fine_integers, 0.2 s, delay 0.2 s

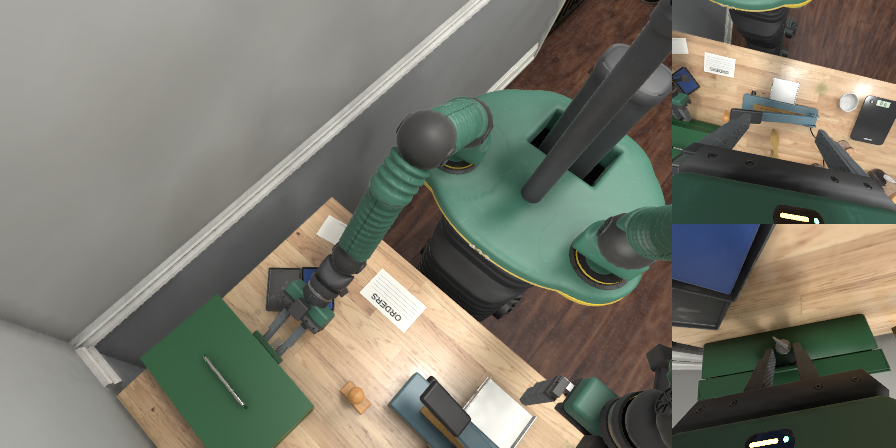R 665 -191 54, 85 -4 -53, 3 100 -3, 32. L 476 249 397, 0 0 -100, 0 100 0, 110. Base. Camera 700 28 1086, -30 -28 -91, -70 72 0
66513,-19075,5392,110,21310,-506,3189,47623,24945,39690,0,-31394,15,11000,0,0,0

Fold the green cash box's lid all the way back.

66668,-19095,8542,414,20573,-272,3189,47634,24935,39689,0,-31402,0,11000,-5,4,-1
